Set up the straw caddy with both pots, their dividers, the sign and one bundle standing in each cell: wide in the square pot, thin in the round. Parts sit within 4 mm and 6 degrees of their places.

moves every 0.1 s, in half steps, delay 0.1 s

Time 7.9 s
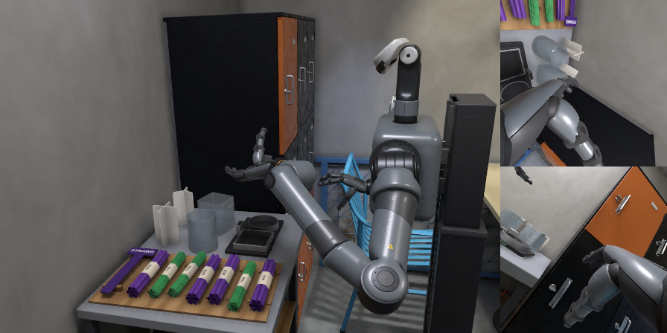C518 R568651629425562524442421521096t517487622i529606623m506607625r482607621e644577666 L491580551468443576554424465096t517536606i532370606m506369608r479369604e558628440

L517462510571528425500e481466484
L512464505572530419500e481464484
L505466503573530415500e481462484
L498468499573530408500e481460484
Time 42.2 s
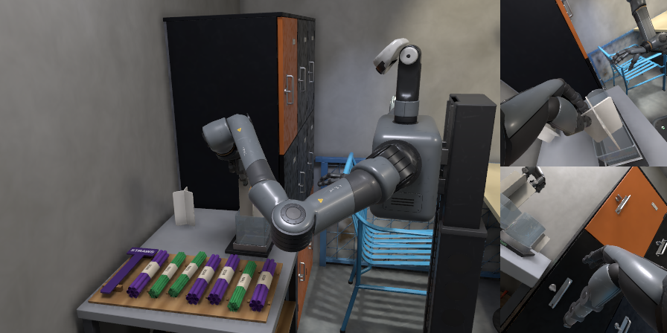C518 R568651629425562524442421521096t517487622i529606623m506607625r482607621e644577666 L488610560519598509485512402000t517462623i524446625m506448624r486458557e514603463

L502570506500528500500
L502568506500520500500
L502558501
L500542500
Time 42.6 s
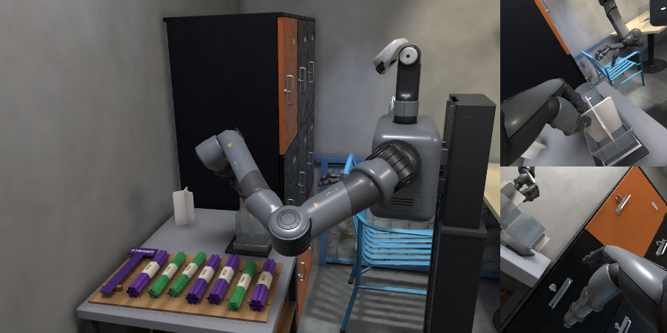C518 R568651629425562524442421521096t517487622i529606623m506607625r482607621e644577666 L489625562520598505465512407000t517462623i524446625m506448624r486458557e514609468

L502522499
hold
L500500500
hold
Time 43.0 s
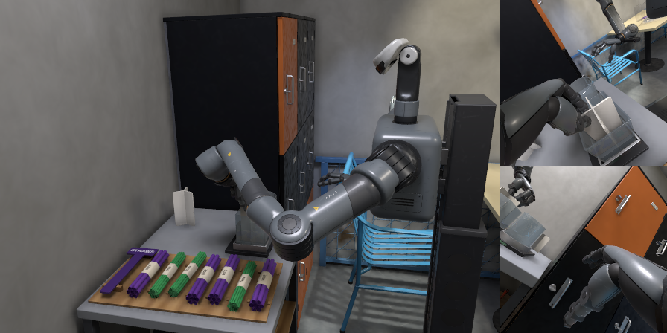C518 R568651629425562524442421521096t517487622i529606623m506607625r482607621e644577666 L489631562520598505464512408000t517462623i524446625m506448624r486458557e515611468

Lt500492498i500505498m500503499
Lt500497499i500502499m500501499
L500502500t500501500i500499500m500499500
Lt500501500i500499500
Lt500502500i500498500m500498500
Lt500502500i500497500m500497500
Lt500506500i501493500m500492500r500501501
Lt500506500i501493500m500492500r500501505
L500494500t500504500r500502506
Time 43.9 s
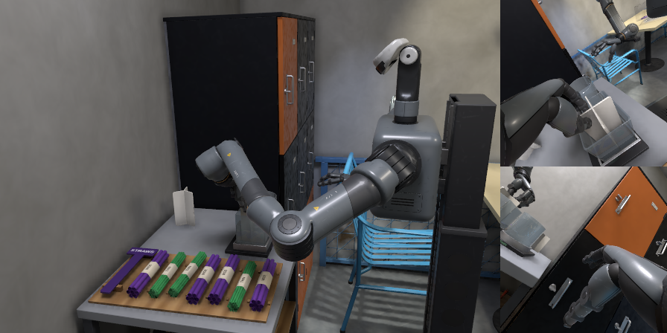C518 R568651629425562524442421521096t517487622i529606623m506607625r482607621e644577666 L489631562520598505464512407006t517466623i524442625m506444624r487458557e515611468

L500472500t500501500m500497500r500502506e494482500
L497448503r500501505
L479438516498492507500
L459446533498482515500
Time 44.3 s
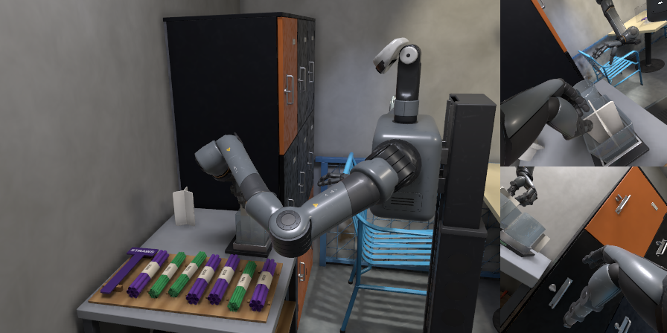C518 R568651629425562524442421521096t517487622i529606623m506607625r482607621e644577666 L488625562520598505464512407016t517470623i525437625m506438624r487460564e514608468

L440464549497474519500r500500501
L430484556495472522500
L424496559494470526500
L424502559496470526500
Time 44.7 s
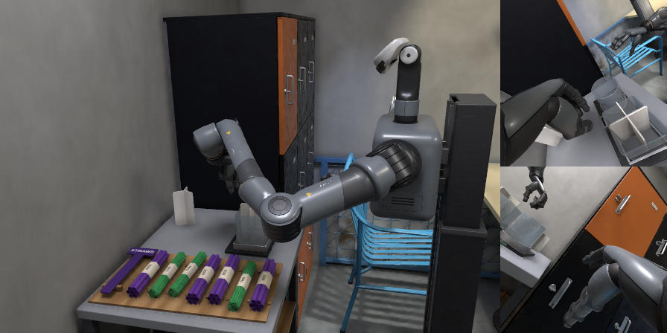C518 R568651629425562525442421521096t517487622i529606623m506607625r482607621e644577666 L476617571507600504479506402016t517469623i525437625m506437624r487460566e509602476

L424504559496470526500
L423506560496470526500
L423508561497470528500
L425510561495470528500
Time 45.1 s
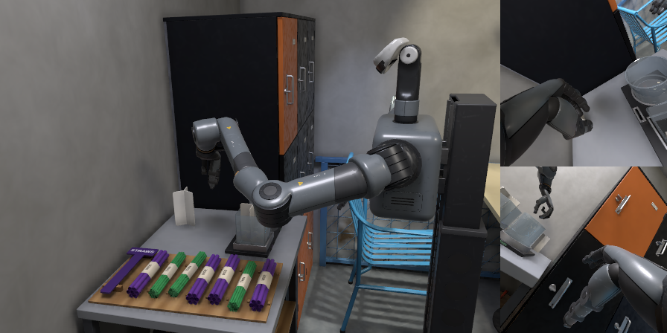C518 R568651629425562525442421521096t517487622i529606623m506607625r482607621e644577666 L459618583489599500500500400016t517469623i525437625m506437624r487460566e506598487

L425510561494470526500
L425510561496468526500
L425512561497470528500
L428516556496472526500
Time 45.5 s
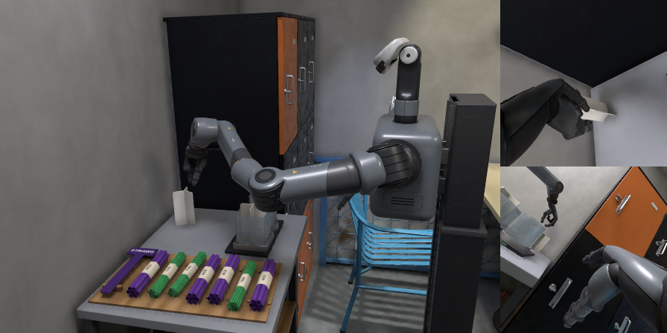C518 R568651629425562525442421521096t517487622i529606623m506607625r482607621e644577666 L443619596472596492523498403016t517469623i525437625m506437624r487460566e504595503

L440526547497478519500
L457532534497486513500
L477522516500494508500
hold
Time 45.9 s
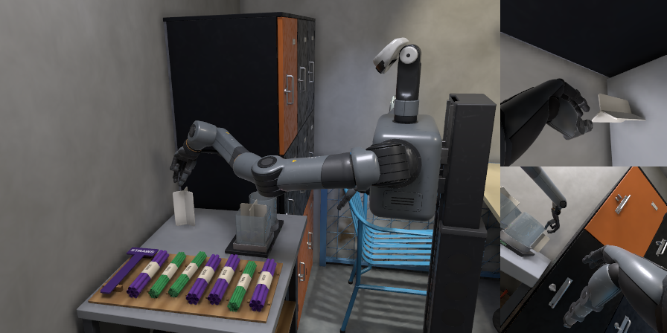C518 R568651629425562525442421521096t517487622i529606623m506607625r482607621e645577666 L430624606462591484538500408016t517469623i525437625m506437624r487460566e507592519

L499504496
hold
hold
hold
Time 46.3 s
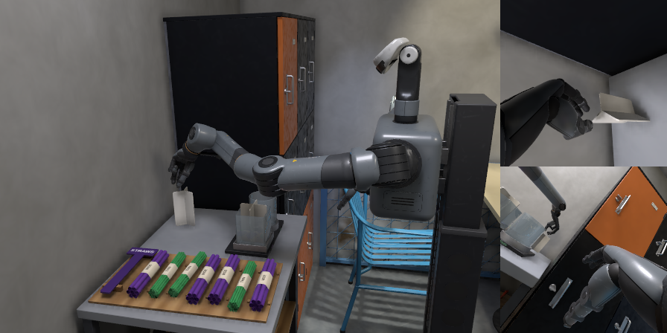C518 R568651629425562525442421521096t517487622i529606623m506607625r482607621e644577666 L429625606460590484539501408016t517469623i525437625m506437624r487460566e508593520

hold
hold
L502522499500502500500
L502544501
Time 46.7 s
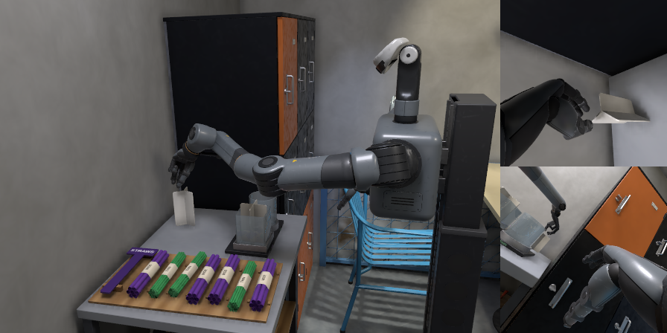C518 R568651629425562524442421521096t517487622i529606623m506607625r482607621e644577666 L429626606460590484539501408016t517469623i525437625m506437624r487460566e508593520

L501550502
L498540501e502510499
L500522500
hold
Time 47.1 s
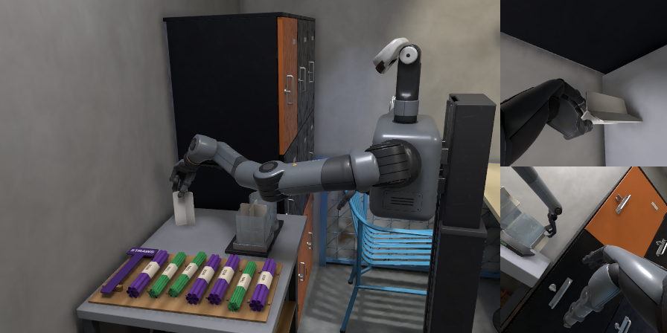C518 R568651629425562524442421521096t517487622i529606623m506607625r482607621e644577666 L429635607460590484538501408016t517469623i525437625m506437624r487460566e508597520

hold
L499500498
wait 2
L500500500t500496500i500505500m500504500
L500502500
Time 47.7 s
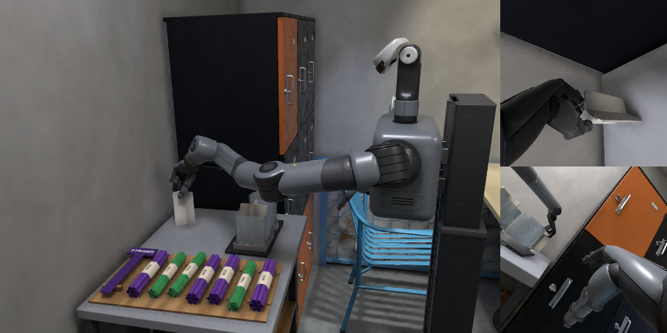C518 R568651629425562524442421521096t517487622i529606623m506607625r482607621e644577666 L429635607460590484538501408016t517469623i525437625m506437624r487460566e508597519

Li500505500m500504500
Lt500497500i499505500m500504500
Lt500497500i500505500m500504500
Lt500497500i499506500m500504500
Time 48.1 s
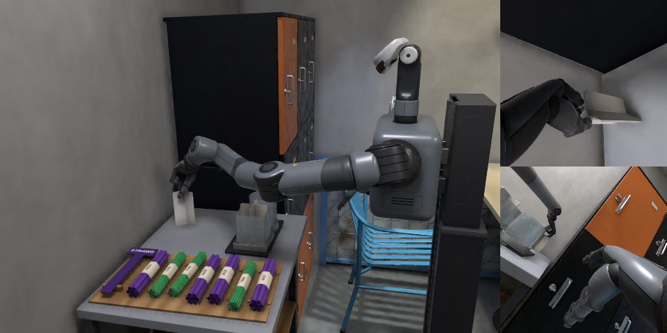C518 R568651629425562524442421521096t517487622i529606623m506607625r482607621e644577666 L429636607460590484538501408005t517465623i524443625m506443624r487460566e508597520

Lt500496500m500505500
Lt500498500i500502499m500504500
Lt500496499i500503499m500501499
L500496500t501491497i500505498m500502498r500500498
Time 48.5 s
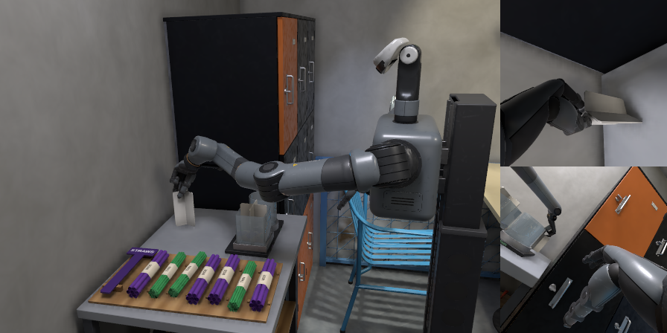C518 R568651629425562524442421521096t517487622i529606623m506607625r482607621e644577666 L429636607460590484538501408000t517464624i524447625m506447625r487460566e508597520

L502474499t502487495i499507497m500503497r500500497
L508450498
L529432492500502500500i499508497m500505498r500500497
L554428486502504499500r500500497
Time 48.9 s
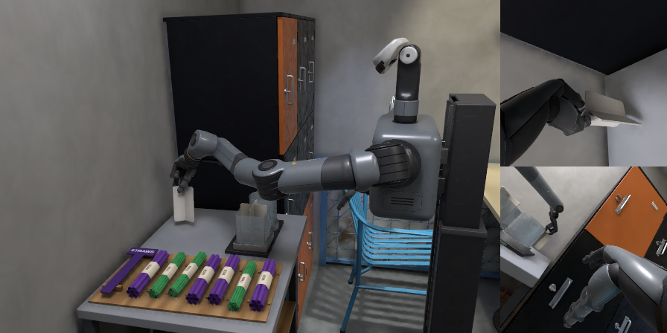C518 R568651629425562524442421521096t517487622i529606623m506607625r482607621e644577666 L430629607460590484538501407000t517461623i524447625m506446624r487460564e508595519

L573434479502506499500
L583442476502506499500r500500497
L588448475502506499500
L591452476502506499500e495498448
